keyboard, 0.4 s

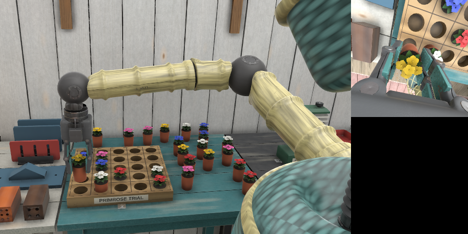R -256 499 860, 0 100 0, 98 0 18, 38. Base. Camera 1475, 2 37 93, 100 -5 0

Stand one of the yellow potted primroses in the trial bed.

> f41 w1 x3
